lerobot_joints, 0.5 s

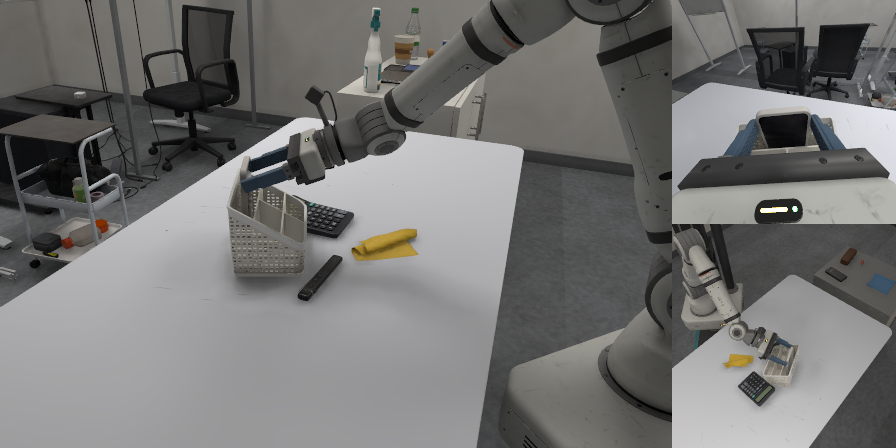R joints -33 23 112 -61 -37 -139, 543 449 152, 36 86 -37, 92 -39 1, 74. Torso joints 298. Camera -256 676 493, 80 -38 -46, -42 -91 3
{"j1.pos": -32.7, "j2.pos": 22.9, "j3.pos": 112.5, "j4.pos": -61.4, "j5.pos": -36.8, "j6.pos": -138.9, "grip.pos": 68, "t1.pos": 297.6}

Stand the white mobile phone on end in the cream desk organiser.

{"j1.pos": -32.7, "j2.pos": 24.4, "j3.pos": 113.1, "j4.pos": -58.9, "j5.pos": -37.9, "j6.pos": -142.1, "grip.pos": 59, "t1.pos": 297.6}
